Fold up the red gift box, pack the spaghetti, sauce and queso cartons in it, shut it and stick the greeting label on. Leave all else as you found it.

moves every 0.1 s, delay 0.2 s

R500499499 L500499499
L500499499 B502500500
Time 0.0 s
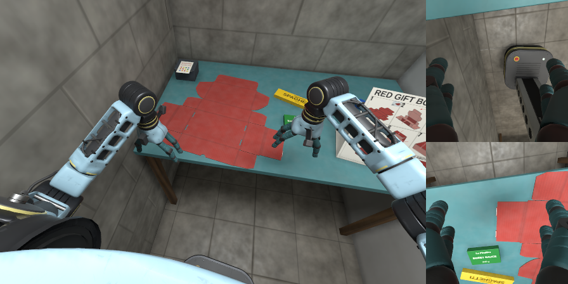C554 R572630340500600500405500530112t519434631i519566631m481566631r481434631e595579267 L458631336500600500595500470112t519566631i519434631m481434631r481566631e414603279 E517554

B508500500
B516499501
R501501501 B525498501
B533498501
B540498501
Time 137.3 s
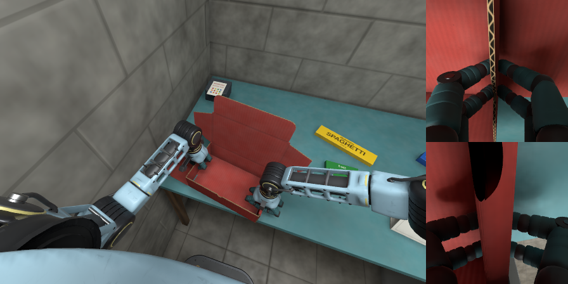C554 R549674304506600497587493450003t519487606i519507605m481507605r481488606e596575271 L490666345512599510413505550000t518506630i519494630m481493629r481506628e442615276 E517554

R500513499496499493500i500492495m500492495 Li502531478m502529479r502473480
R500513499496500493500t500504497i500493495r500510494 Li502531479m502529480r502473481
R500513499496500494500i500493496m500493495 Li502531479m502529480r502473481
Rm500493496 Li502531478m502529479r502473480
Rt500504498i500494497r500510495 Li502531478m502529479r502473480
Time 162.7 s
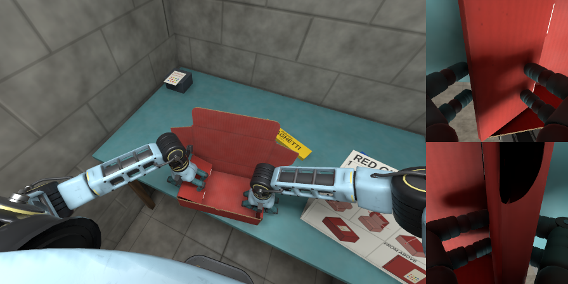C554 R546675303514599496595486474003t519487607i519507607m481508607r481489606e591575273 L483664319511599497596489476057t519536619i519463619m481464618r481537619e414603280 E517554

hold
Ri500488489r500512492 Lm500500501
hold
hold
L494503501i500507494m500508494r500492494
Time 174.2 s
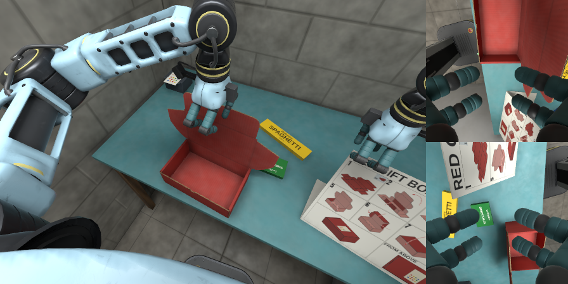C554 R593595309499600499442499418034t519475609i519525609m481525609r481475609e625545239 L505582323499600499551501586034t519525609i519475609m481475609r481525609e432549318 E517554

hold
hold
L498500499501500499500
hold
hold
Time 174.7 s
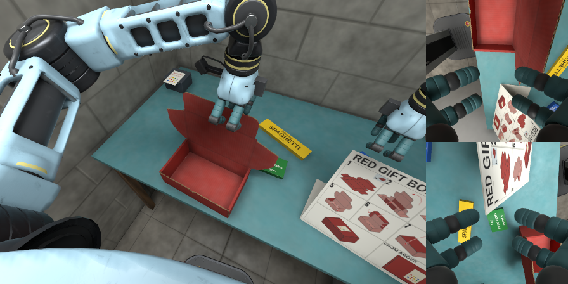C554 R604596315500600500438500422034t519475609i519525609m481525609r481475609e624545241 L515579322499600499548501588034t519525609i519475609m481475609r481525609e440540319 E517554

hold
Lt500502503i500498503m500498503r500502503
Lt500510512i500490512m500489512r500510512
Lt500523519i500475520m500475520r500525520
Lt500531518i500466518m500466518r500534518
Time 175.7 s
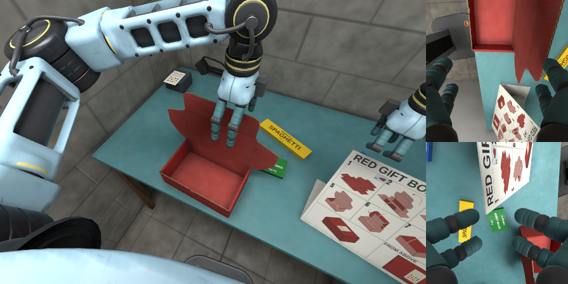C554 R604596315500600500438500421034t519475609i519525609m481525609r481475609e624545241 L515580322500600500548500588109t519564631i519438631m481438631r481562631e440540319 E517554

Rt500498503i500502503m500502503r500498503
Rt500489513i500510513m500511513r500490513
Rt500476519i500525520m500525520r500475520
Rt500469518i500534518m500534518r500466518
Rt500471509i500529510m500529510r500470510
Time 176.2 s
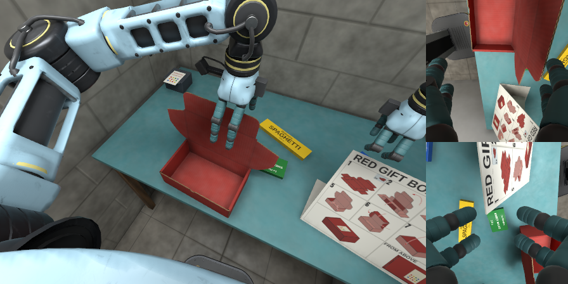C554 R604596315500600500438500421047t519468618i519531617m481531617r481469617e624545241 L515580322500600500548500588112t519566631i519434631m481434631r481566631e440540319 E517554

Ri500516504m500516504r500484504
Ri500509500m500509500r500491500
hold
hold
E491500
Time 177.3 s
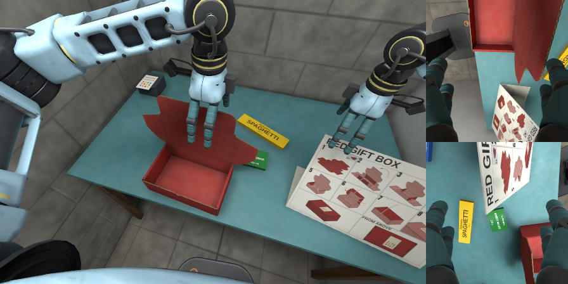C554 R585596334500600500455500411112t519434631i519566631m481566631r481434631e619545265 L496580323500600500529500596112t519566631i519434631m481434631r481566631e424540304 E506554

hold
hold
hold
hold
hold
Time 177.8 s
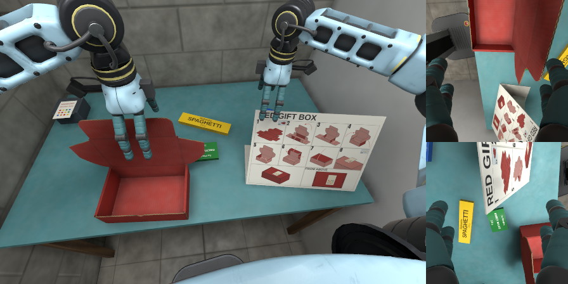C554 R543595356500600500489500401112t519434631i519566631m481566631r481434631e600545304 L464580315500600500493500600112t519566631i519434631m481434631r481566631e402540272 E485554

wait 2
Le499493498
Le500479495
Le500467491
Le503462490
Le504463489
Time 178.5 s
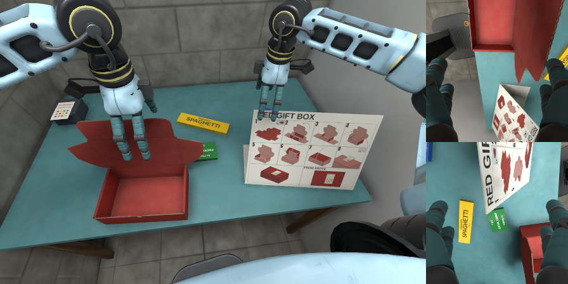C554 R543596356500600500490500401112t519434631i519566631m481566631r481434631e599545304 L464580314500600500493500600112t519566631i519434631m481434631r481566631e402538271 E485554

hold
hold
hold
hold
hold
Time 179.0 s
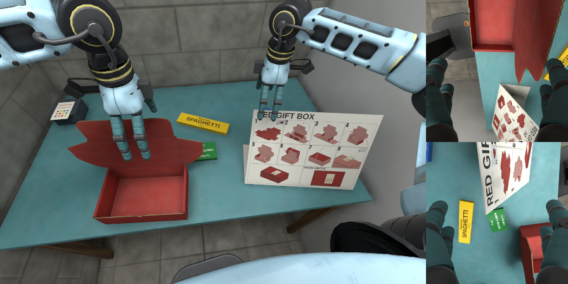C554 R542595356500600500490500401112t519434631i519566631m481566631r481434631e599545304 L464579314500600500493500600112t519566631i519434631m481434631r481566631e403526267 E485554

B505499498
R500499498 B513497494
B522494489
B531492485
B538490481
B544489478
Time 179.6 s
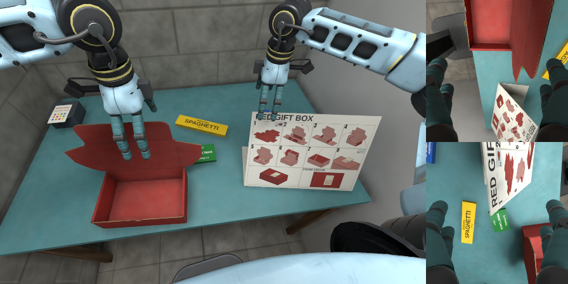C554 R542595357500600501490501401112t519434631i519566631m481566631r481434631e599545308 L463579315500600500493500600112t519566631i519434631m481434631r481566631e404526272 E485554

B549487476
B552486474
B554485473
B554485473
B553486474
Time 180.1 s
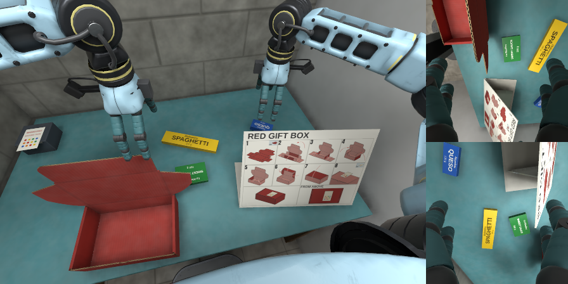C554 R543595356500600500490500401112t519434631i519566631m481566631r481434631e599545305 L464580315500600500493500600112t519566631i519434631m481434631r481566631e403526268 E485554

B550487475
B546488477
B540489480
B533491484
B525494488
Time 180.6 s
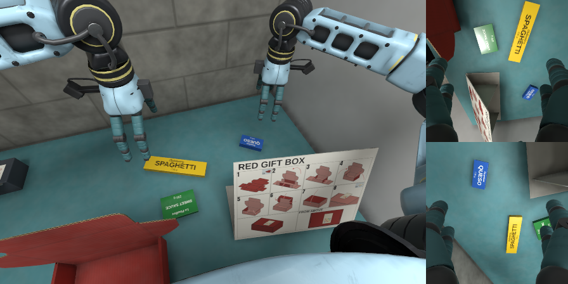C555 R543596356500600500490500401112t519434631i519566631m481566631r481434631e599545303 L464580314500600500493500600112t519566631i519434631m481434631r481566631e403525266 E485554

B516496492
B508498496
hold
hold
hold
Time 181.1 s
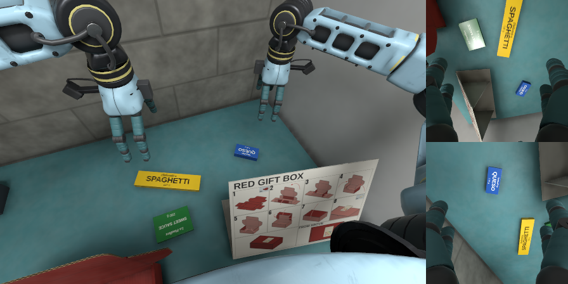C555 R543596355500600500490500401112t519434631i519566631m481566631r481434631e599545303 L464580313500600500493500600112t519566631i519434631m481434631r481566631e403525266 E485554

hold
hold
R498517501500503500500t500511500i500489500m500489500r500511500 L497522505500502500500t500489500i500511500m500511500r500489500
R497534501500505500500t500512500i500488500m500488500r500512500 L495544508500504500500t500488500i500513500m500513500r500488500
R496548502500507500500t500511500i500489500m500488500r500511500 L494562511500506500500t500490499i500511500m500511500r500489500
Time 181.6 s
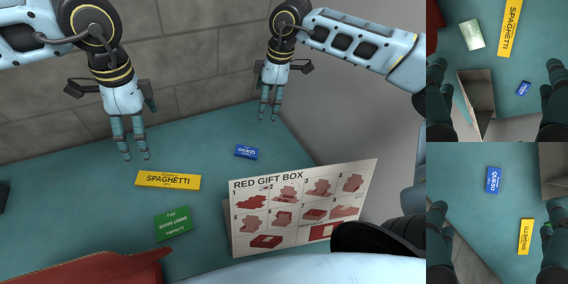C554 R543596356500600500490500401112t519434631i519566631m481566631r481434631e599545304 L464580314500600500493500600112t519566631i519434631m481434631r481566631e403525267 E485554

R496552504500507500500t500510500i500490500m500489500r500511500 L493568514500506500500t500498500i500506501m500506501r500494501
R496553504500507500500t500502500i500497500m500496500r500503500 L493569515501506500500t500498500i500502500m500502500r500497500
R496553503500507500500t500508500i500488501m500488501r500512501 L493569514501506500500t500495501i500508501m500508501r500492501
R497553502501507500500t500503500i500497500m500497500r500504500 L493569513501506499500t500499499i500500499m500500499r500500499
R497553501501506500500i500498499 L493569511501505499500t500496500i500507500m500507500r500493500e508531510
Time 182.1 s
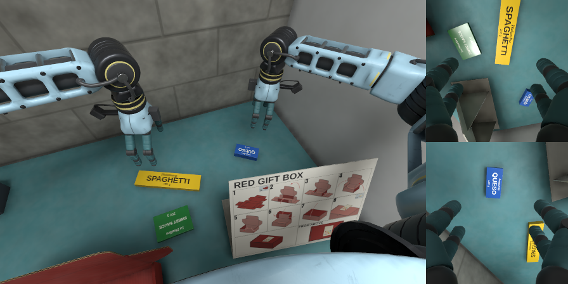C554 R541615358500600499481499402085t519450632i519551632m481550631r481449632e596553306 L461605320500600499501501600090t519554632i519447632m481447632r481553632e404539272 E485554

R498553501501504500500t500505500i500494500m500493500r500506500 L494570509501504500500t500502499i500497499m500497499r500503499
R498553501501503500500t500499499i500500499m500501499r500499499 L495570507502503500500
R499553500 L497571504
R499550499t500497500 L498567501t500501500
R500536498m500502500 L499548499501501500500
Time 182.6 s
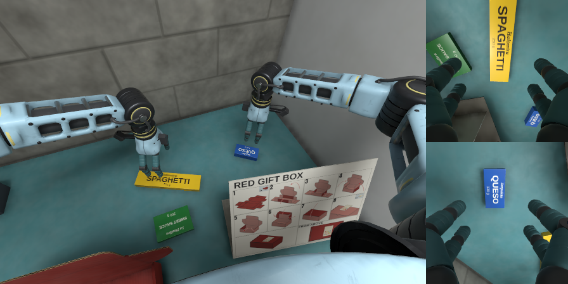C554 R540636359501600499474499403072t519456631i519544632m481543632r481456632e593560308 L459632325500600498507502600086t519552631i519449631m481449631r481551631e407550276 E485554

Ri500501500
hold
hold
hold
hold
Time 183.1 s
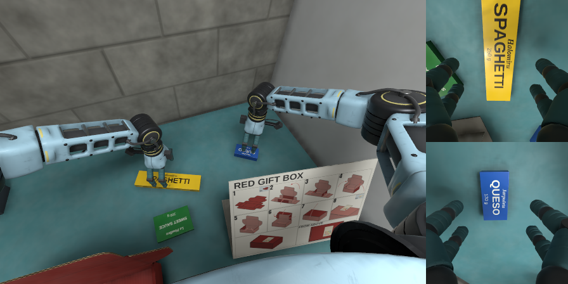C554 R540650359500600500473500404078t519453631i519547631m481547631r481453631e590565308 L459650325500600499508501600089t519553631i519448631m481448631r481552631e411559277 E485554

hold
hold
R499499499 L499500499
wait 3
R499514501 L499514500
R499530503 L498529502501500500500
R499542504e478519505 L498541503
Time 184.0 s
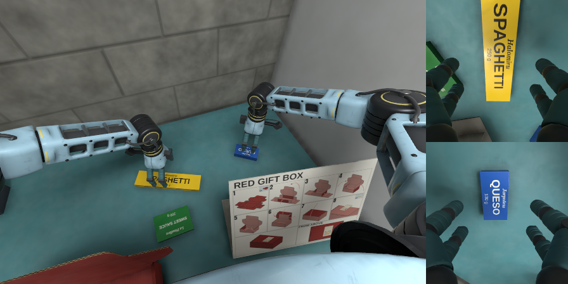C554 R540650359500600500473500404078t519453631i519547631m481547631r481453631e590565308 L459650325500600500508500600089t519553631i519448631m481448631r481553631e411559277 E485554

R499546505e476522503 L497545504
R500546503e476522502 L498546502
R500544500 L499544500
R500530499 L500531499
R500516498
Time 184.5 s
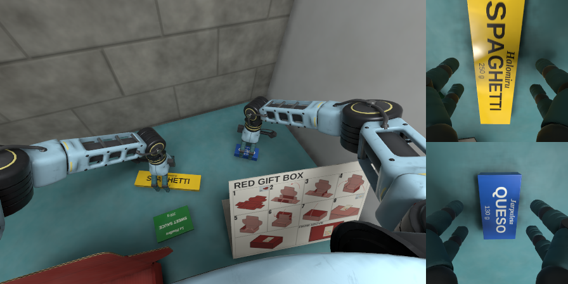C554 R540667361500600499473499404078t519453631i519547631m481547631r481453631e582572309 L458667327500600499508501600089t519553631i519448631m481448631r481553631e416568278 E485554

R500504499
hold
hold
hold
Rt500511500i500488500m500488500r500513500 Lt500488500i500513500m500513500r500488500
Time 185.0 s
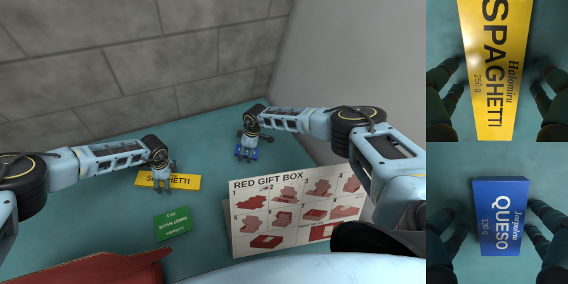C554 R540673361500600500473500404078t519453631i519547631m481547631r481453631e578576309 L458673327500600500508500600089t519553631i519448631m481448631r481553631e419573278 E485554

hold
Rt500511500i500488500m500488500r500512500 Lt500488500i500512500m500512500r500488500
Rt500512500i500488500m500488500r500512500 Lt500488500i500512500m500512500r500488500
Rt500512500i500488500m500488500r500512500 Lt500489500i500511500m500511500r500488500
Rt500502499i500496499m500496499r500504499 Lt500497500i500508500m500508500r500493500
Rt500509497i500483496m500483496r500517496 Lt500488498i500522496m500522496r500480496
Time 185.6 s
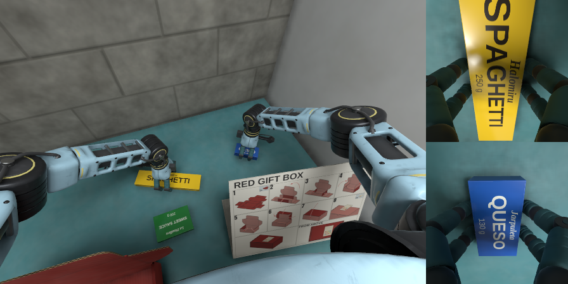C554 R540673361500600500473500404049t519468632i519533631m481533631r481468631e578576309 L458673327500600500508500600059t519537631i519462631m481462631r481538631e419573278 E485554

Rt500519493i500469489m500468489r500530489 Lt500478495i500536490m500536490r500467491
Rt500524492i500463485m500463485r500537485 Lt500476494i500537488m500538488r500464489
Rt500523493i500464486r500536486 Lt500477494
hold
Rm500464486
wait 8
R500482498 L500479498
R499465498 L500458498
R499451499 L499440499
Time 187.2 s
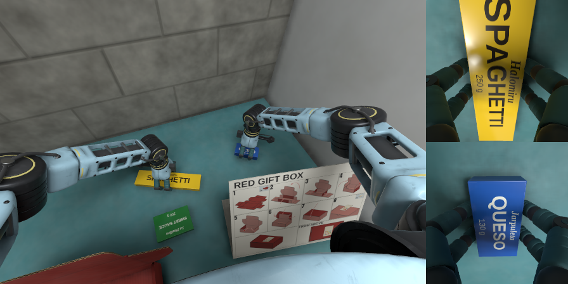C554 R540673361500600500473500404045t519470630i519531631m481531631r481470631e578576309 L458673327500600500508500600055t519535631i519464631m481464631r481535631e419573277 E485554

R499447498 L499435498e480461500
R500446498 L499434498
R500446498 L500434497
R500447498499499500500 L501434495499499500500
R500447498 L502435493499498500500
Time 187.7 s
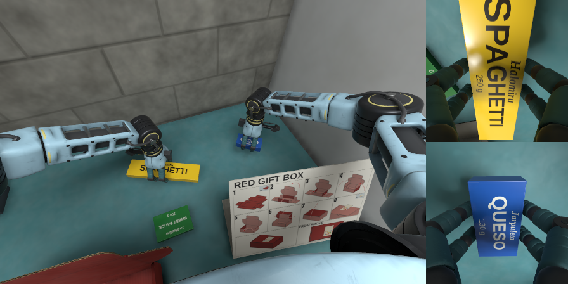C554 R540654361500600501473501404045t519470630i519531631m481531631r481470631e586567309 L458649327500600501508499600055t519535630i519464631m481464631r481535631e411560277 E485554

R500447496499498500500 L503435489499497499500
R501446495499497500500 L503436487499497499500
R501446494500496500500e511478496 L504436484500496500500
R502447493500496500500e509477497 L505437483500496500500
R502447492500495500500e509479496 L506437482500495500500
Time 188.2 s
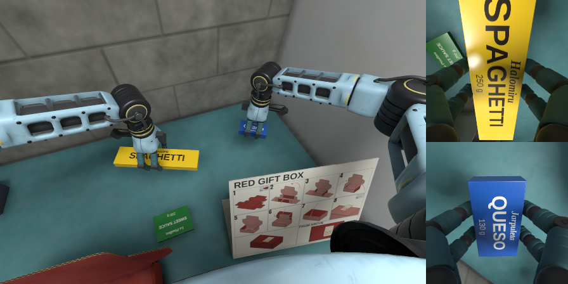C554 R540632360500600500476500403045t519470630i519531631m481531631r481470631e593559308 L459622324501600501505499600055t519535630i519464631m481464631r481535631e405546274 E485554

R502448491499494500500 L505437482499495500500
R502447491499494500500 L505437482499495500500
R502447491499494500500 L505437481499495500500
R503447491499494500500 L505438481499495500500e500473490
R502450491499494500500 L505441482499495500500e502473490
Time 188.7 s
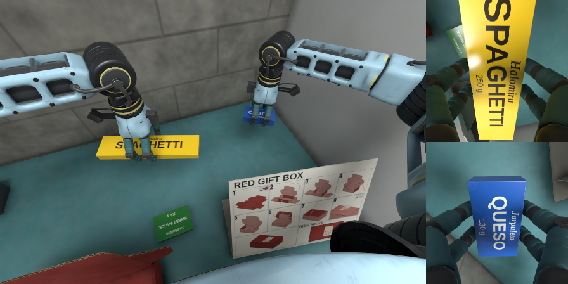C554 R541611357500600500483500401045t519470630i519531631m481531631r481470631e597551305 L461597317500600501498499600055t519535630i519464631m481464631r481535631e401535269 E485554

R502464493 L504457486
L502476492
hold
R499498499
hold
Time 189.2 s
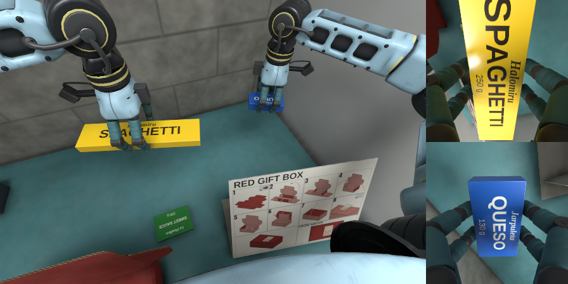C554 R542596355500600500489500401045t519470630i519531631m481531631r481470631e599546304 L463579312500600501493499600055t519535630i519464631m481464631r481535631e401525266 E485554

hold
hold
hold
R500498497t500521494i500464486 L500498497
hold
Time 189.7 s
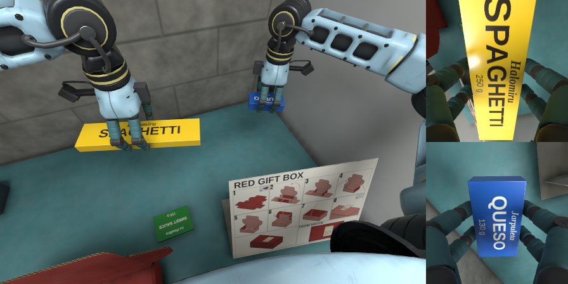C554 R542596355500600500489500401045t519470630i519531631m481531631r481470631e599545304 L463579312500600500493500600055t519535630i519464631m481464631r481535631e402525265 E485554

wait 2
L499499497 B498502501
B492506506
B483513512
B473520518
B464527524
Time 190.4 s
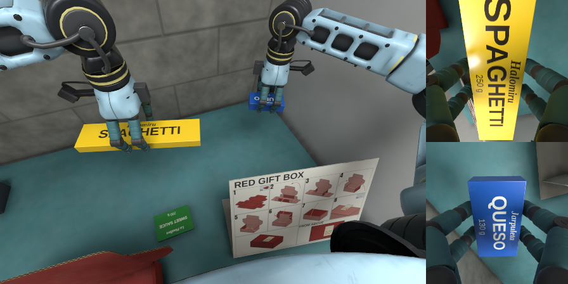C555 R542596354500600499489499401045t519470630i519531631m481531631r481470631e599545303 L463579311500600500493500600055t519535630i519464631m481464631r481535631e401525264 E485554

B456532529
B450536533
B447538535
B445540537
B444540537
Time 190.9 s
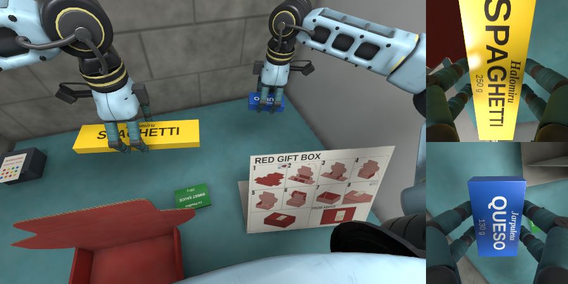C554 R542595354500600500489500401045t519470630i519531631m481531631r481470631e600545303 L463579311500600500493500600055t519535630i519464631m481464631r481535631e401525264 E485554

B444540537
B447538535
B452534532
B459530528
B466525523
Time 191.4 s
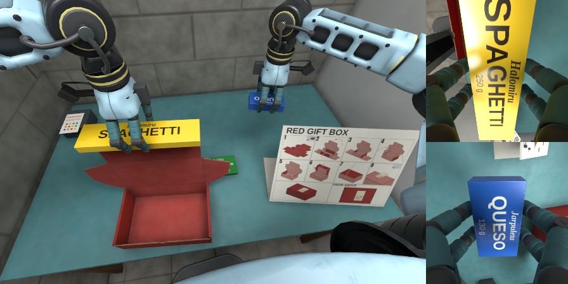C554 R542595355500600500489500401045t519470630i519531631m481531631r481470631e600545304 L463579311500600500493500600055t519535630i519464631m481464631r481535631e402525265 E485554

B475519517
B485511510
B494504504
hold
hold
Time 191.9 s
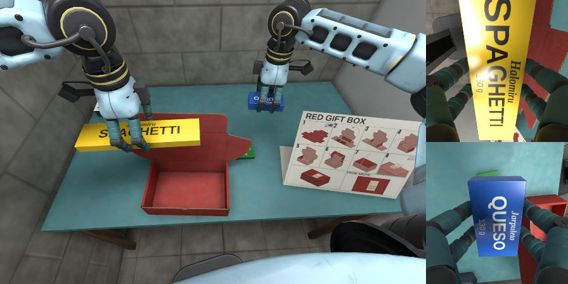C554 R542595356500600500489500401045t519470630i519531631m481531631r481470631e600546306 L463579312501600501493499600055t519535630i519464631m481464631r481535631e402525267 E485554

hold
hold
hold
hold
hold
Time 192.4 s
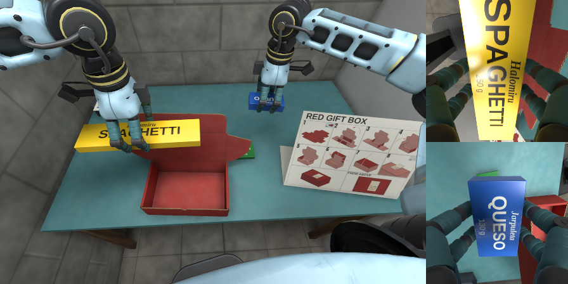C555 R542596355500600499489499401045t519470630i519531631m481531631r481470631e599545303 L463579311500600500493500600055t519535630i519464631m481464631r481535631e401525265 E485554

hold
L514516501500502500500
L527534502500504500500
L536549504500506500500
L538554505500506500500
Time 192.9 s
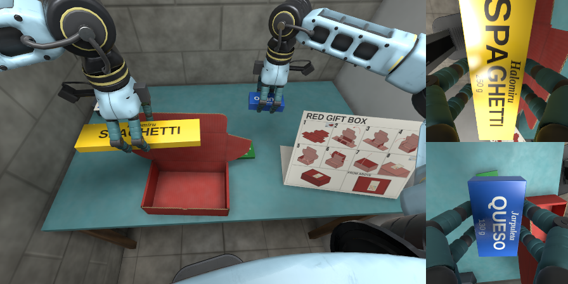C554 R542596355500600499489499401045t519470630i519531631m481531631r481470631e599545304 L464580311500600500493500600055t519535630i519464631m481464631r481535631e402525266 E485554

L533558505500505500500
L526561505501504500500
L516564505
L508565504
L502567504501501499500
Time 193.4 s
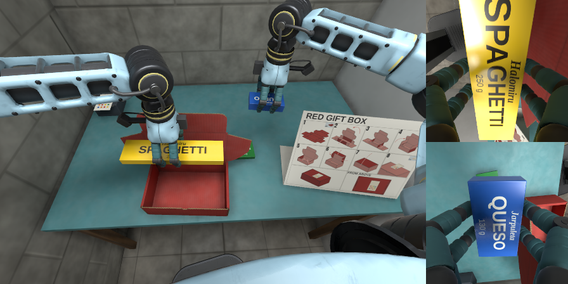C554 R542596355500600500489500401045t519470630i519531631m481531631r481470631e599545304 L478603314499600499501501600055t519535630i519464631m481464631r481535631e412534277 E485554

L500567504e512534509
L499568503e513532508
L499564502e514533506
L498545500e508524503
L498523499
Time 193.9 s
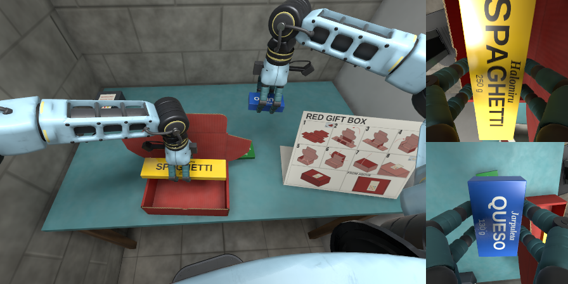C554 R542596355500600500489500401045t519470630i519531631m481531631r481470631e599546304 L480634317500600499502501600055t519535630i519464631m481464631r481535631e420551282 E485554

hold
hold
hold
hold
Lt500478496
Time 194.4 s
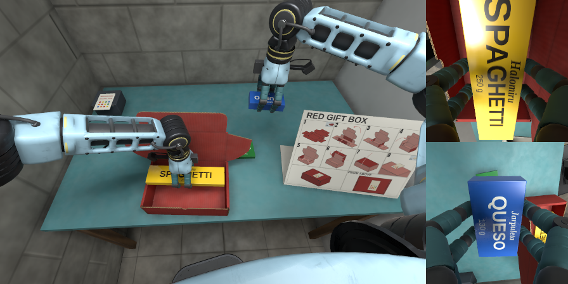C554 R542595355500600500489500401045t519470630i519531631m481531631r481470631e599545304 L480642317500600500503500600055t519535630i519464631m481464631r481535631e420553282 E485554

hold
L499499499
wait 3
L500514499
L499530499
L499543499
L498546499
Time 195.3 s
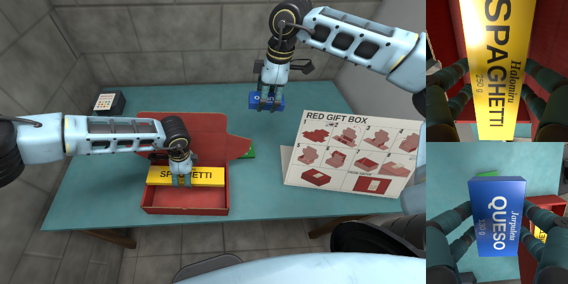C554 R542595355500600500489500401045t519470630i519531631m481531631r481470631e599545304 L480644318500600500503500600055t519536631i519464631m481464631r481536631e421554282 E485554

L499547498
Rt500521495m500464485r500536485 L499545498
L499536498
L499525499
L499517499
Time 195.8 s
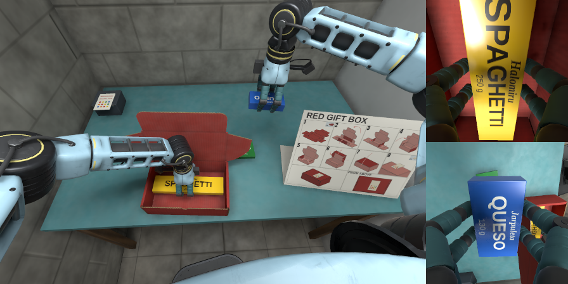C554 R542595355500600500489500401045t519470630i519531631m481531631r481470631e599545304 L480664318500600499502501600055t519536631i519464631m481464631r481536631e426565282 E485554

L499513498
L499509498
hold
hold
hold
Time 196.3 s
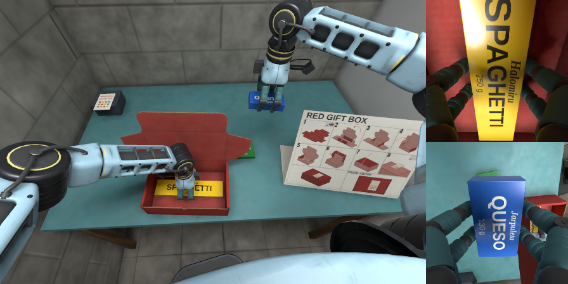C554 R542595355500600500489500401045t519469630i519531631m481531631r481470631e599545304 L480671318500600500503500600055t519536631i519464631m481464631r481536631e429571281 E485554

hold
Lt500489498i500519496m500519496r500481496
Lt500501500i500501500m500501500r500501500
Lt500502500i500498500m500498500r500502500
Lt500504500i500496500m500496500r500504500
Lt500509500i500491500m500491500r500509500
Lt500509500i500491500m500491500r500509500
Lt500505500i500494500m500494500r500506500
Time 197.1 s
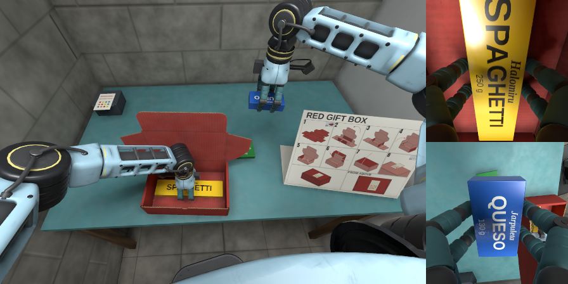C554 R542595355500600500489500401045t519469630i519531631m481531631r481470631e599545304 L480671318500600500503500600063t519539631i519460631m481460631r481539631e429571281 E485554

Li500498500m500498500r500502500
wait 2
L499500499
hold
R500499487500499500500
R500500467500498500500
R501501447500496500500 L500487498
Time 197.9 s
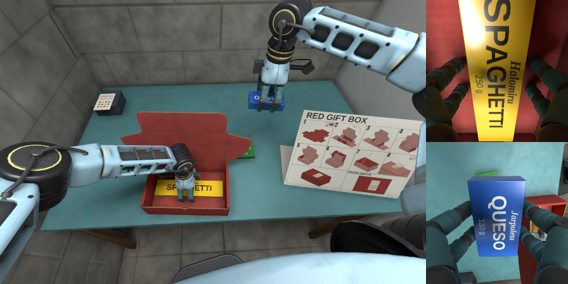C554 R542595355500600499489499401045t519469630i519531631m481531631r481470631e599545304 L480671318500600500503500600076t519546631i519454631m481454631r481546631e429571281 E485554

R501501436500495500500 L500465498
R497504434500495500500e522502479 L500445498
R489509436500496500500e515501485 L499434498
R478517442499497500500e503502497 L492434497
R468524451e490504510 L481438494
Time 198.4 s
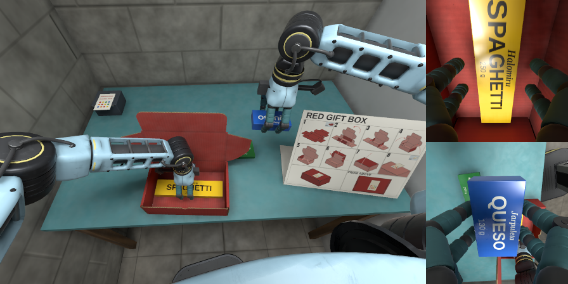C554 R541597331500600501495501400045t519469630i519531631m481531631r481470631e609547295 L480658318500600501502499600076t519546631i519454631m481454631r481546631e423563283 E485554

R459529460498498500500 L465449489
R452531468 L450465484
R449533473 L440477480
R448534478 L435483480e452481466
R449537483e451516529 L434483481
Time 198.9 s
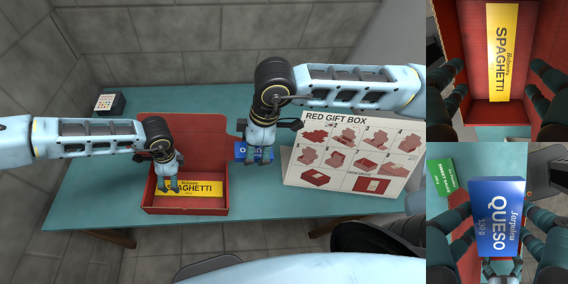C554 R527608316500600500497500400045t519469630i519531631m481531631r481470631e604549300 L468639314500600501503499600076t519546631i519454631m481454631r481546631e411551278 E485554

R450540490e448517526 L435480483e457483458
R453543499 L435477485
R458547509 L435476486
R465549515 L446479488
R474554515 L467487492
